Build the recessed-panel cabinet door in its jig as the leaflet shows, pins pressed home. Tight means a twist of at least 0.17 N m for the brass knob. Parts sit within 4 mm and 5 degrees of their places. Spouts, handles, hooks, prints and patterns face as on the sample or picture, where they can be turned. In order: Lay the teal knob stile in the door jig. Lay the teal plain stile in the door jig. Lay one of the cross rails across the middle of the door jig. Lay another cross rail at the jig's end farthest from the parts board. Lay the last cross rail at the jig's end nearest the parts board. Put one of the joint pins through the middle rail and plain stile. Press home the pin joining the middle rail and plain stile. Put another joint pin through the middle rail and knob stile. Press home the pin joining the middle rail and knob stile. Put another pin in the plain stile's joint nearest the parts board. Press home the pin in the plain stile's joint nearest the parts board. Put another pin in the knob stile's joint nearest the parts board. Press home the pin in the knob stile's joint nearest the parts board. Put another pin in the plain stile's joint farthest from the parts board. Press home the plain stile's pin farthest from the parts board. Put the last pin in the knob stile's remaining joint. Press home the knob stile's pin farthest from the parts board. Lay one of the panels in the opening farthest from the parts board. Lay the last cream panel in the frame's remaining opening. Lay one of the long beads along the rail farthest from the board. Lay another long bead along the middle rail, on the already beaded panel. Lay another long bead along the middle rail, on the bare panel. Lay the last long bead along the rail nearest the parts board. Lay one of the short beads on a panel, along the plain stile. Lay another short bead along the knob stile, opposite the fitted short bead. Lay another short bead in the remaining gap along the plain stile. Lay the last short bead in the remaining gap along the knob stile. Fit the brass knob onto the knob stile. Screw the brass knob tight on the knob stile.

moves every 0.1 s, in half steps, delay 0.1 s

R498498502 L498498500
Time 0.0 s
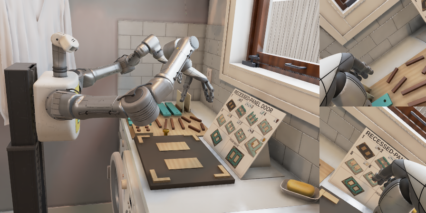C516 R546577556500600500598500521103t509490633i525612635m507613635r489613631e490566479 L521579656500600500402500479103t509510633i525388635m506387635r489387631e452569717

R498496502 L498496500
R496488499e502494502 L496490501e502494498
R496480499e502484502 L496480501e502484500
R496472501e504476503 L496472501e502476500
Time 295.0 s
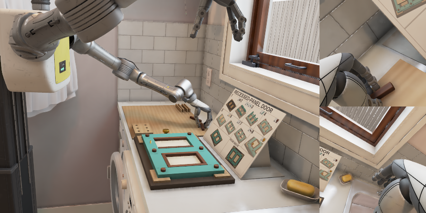C516 R543506459500600500600500495103t509490633i525612635m507613635r489613631e469494400 L568631624505600500400505502013t516465635i525436636m506436635r488434631e457565650

Lt500498500m500506500r500505500
Lt501493498i500503499m500501499r500507500
Lt502486495i499506497m500502498r500502499
Lt502479493i498508496m500502497r500503499
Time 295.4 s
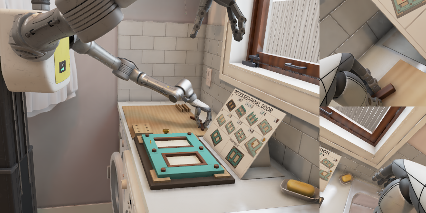C516 R543506459500600500600500495103t509490633i525612635m507613635r489613631e469494400 L568631624505600500400505502010t516466635i525440636m506439636r488439632e457565650

Lt502479493i498509496m500503498r501503499
Lt502480494i498511496m500505498r501503499
Lt502481494
Lt502481494r500504498
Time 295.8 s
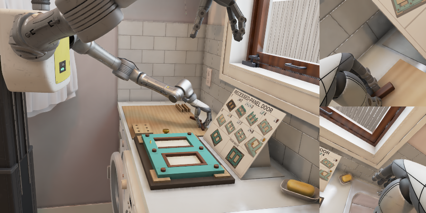C516 R543506459500600500600500495103t509490633i525612635m507613635r489613631e469494400 L568631624505600500400505502008t516463635i524439636m507439635r489440632e457565650

Lt502481494r500503499
Lt502481494
L497500501t502481494
L498484499t502481494
L495464496t502481494
L486442478t502481494m500504499
L474430455t502481494
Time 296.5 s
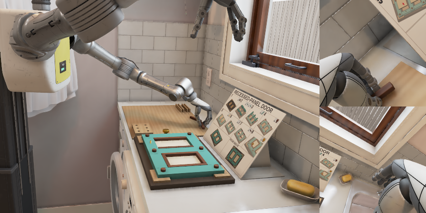C516 R544506459500600500600500495103t509490633i525612635m507613635r489613631e469494400 L568628623505600500400505502008t516463635i524439636m507439635r489440632e456564651

L464438433500504500500t502481494e500484511
L456452421500512500500t502481494r500504498
L453474413499518502500t502481494
L452492411499522502500t502481494
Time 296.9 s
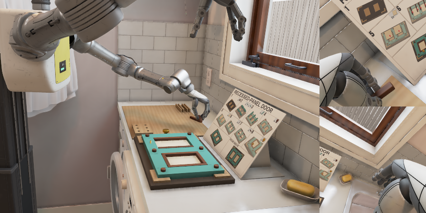C516 R543506459500600500600500495103t509490633i525612635m507613635r489613631e469494400 L561615610506600500400506505008t516463635i524439636m507439636r489440632e455561655

L453498409499524502500t502481494r500503499
L453498409499526502500t502481494
L451498408500524500500t502481494
L451498408500522500500t502481494e513510480
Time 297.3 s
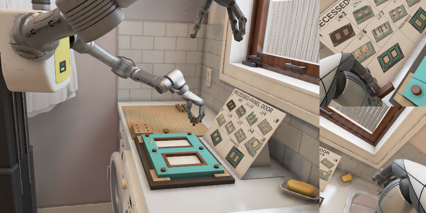C516 R543506459500600500600500495103t509490633i525612635m507613635r489613631e469494400 L551614590505600499403505523008t516463635i524439636m507439636r489440632e455563653

L451498408499522502500t502481494e517510477
L452498411499518502500t502481494e518516471
L452500411499512502500t502481494e516524464
L453500413498506499500t502481494i499511496e515528456
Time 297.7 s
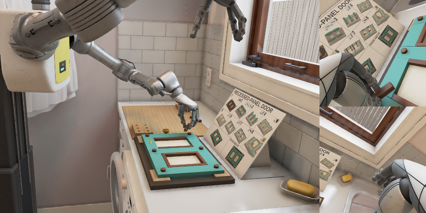C516 R543506459500600500600500495103t509490633i525612635m507613635r489613631e469494400 L541614570505600499407505538008t516463635i524439636m507439636r489440632e457567648

L458504422498504499500t502481494
L466510439t502481494
L479518464t502481493m499504498
L492522490t502481493
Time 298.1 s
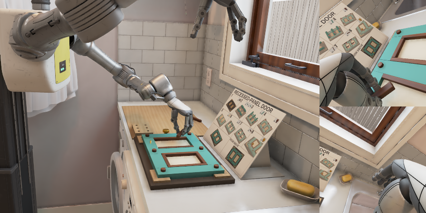C516 R543506459500600500600500495103t509490633i525612635m507613635r489613631e469494400 L533616553505600498409505541008t516463635i525439636m507439636r489439632e459573640

L497514501t502481493
Lt502481494m500504498
Lt502481494
Lt502481494
